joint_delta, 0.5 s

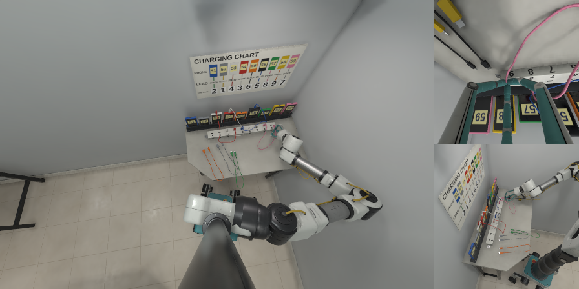R joints 60 70 -93 119 23 -45 9, 610 -296 60, 64 10 -76, 23 92 32, 1, tips 0 -6 200, 8 3 200, -5 4 201. Torso joints 431. Base. Camera 36 1 1080, 35 8 -93, 20 -98 -1

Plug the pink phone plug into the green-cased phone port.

R634476472497801386313501t500511496i488494495m513491494 B500500500
